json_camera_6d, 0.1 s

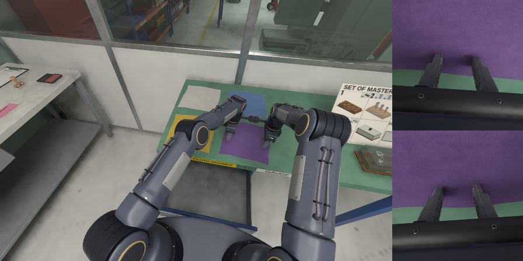R 366 62 880, 0 64 77, 26 -74 62, 44. L 183 24 911, 0 64 77, -27 74 -62, 44. Base. Head 10 50. Camera 1586, 0 -64 -77
{"right": {"position": [0.366, 0.062, 0.880], "rotation": [-0.966, -0.201, 0.162, 0.258, -0.741, 0.620], "gripper": 0.044}, "left": {"position": [0.183, 0.024, 0.911], "rotation": [0.964, 0.204, -0.170, -0.265, 0.739, -0.619], "gripper": 0.044}, "base": [0.000, 0.000, 0.000], "head": [0.174, 0.873]}

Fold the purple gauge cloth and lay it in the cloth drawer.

{"right": {"position": [0.365, 0.063, 0.881], "rotation": [-0.966, -0.201, 0.162, 0.258, -0.741, 0.620], "gripper": 0.044}, "left": {"position": [0.183, 0.026, 0.913], "rotation": [0.964, 0.203, -0.170, -0.265, 0.741, -0.618], "gripper": 0.044}, "base": [0.000, 0.000, 0.000], "head": [0.174, 0.873]}
